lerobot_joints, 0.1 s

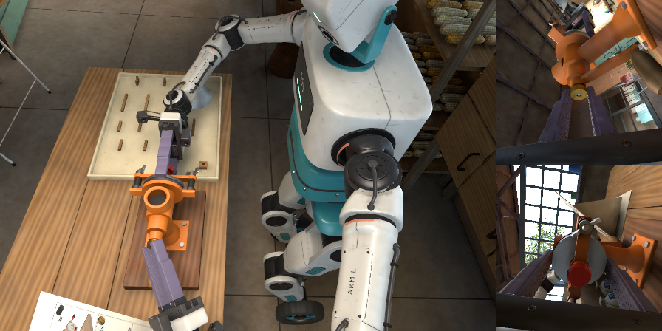R joints 63 31 -87 94 -5 26 -21, 444 134 159, 2 100 0, 0 0 -100, 88. L joints 72 76 -118 85 36 80 -86, 447 292 160, 39 -87 29, 57 -2 -82, 27. Torso joints 355. Base. Camera 305 577 835, -6 -59 -80, -100 2 6
{"right_j1.pos": 63.4, "right_j2.pos": 30.8, "right_j3.pos": -87.3, "right_j4.pos": 94.3, "right_j5.pos": -4.5, "right_j6.pos": 25.7, "right_j7.pos": -21.0, "right_grip.pos": 69, "left_j1.pos": 72.1, "left_j2.pos": 75.6, "left_j3.pos": -118.4, "left_j4.pos": 85.0, "left_j5.pos": 36.4, "left_j6.pos": 80.0, "left_j7.pos": -86.0, "left_grip.pos": 21, "t1.pos": 354.6, "forward.pos": 0.0, "left.pos": 0.0, "turn_left.pos": 0.0}

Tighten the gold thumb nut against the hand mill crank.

{"right_j1.pos": 63.4, "right_j2.pos": 30.9, "right_j3.pos": -87.3, "right_j4.pos": 94.3, "right_j5.pos": -4.5, "right_j6.pos": 25.8, "right_j7.pos": -21.0, "right_grip.pos": 61, "left_j1.pos": 70.2, "left_j2.pos": 73.9, "left_j3.pos": -117.4, "left_j4.pos": 83.1, "left_j5.pos": 37.3, "left_j6.pos": 82.5, "left_j7.pos": -91.1, "left_grip.pos": 0, "t1.pos": 354.6, "forward.pos": 0.0, "left.pos": 0.0, "turn_left.pos": 0.0}
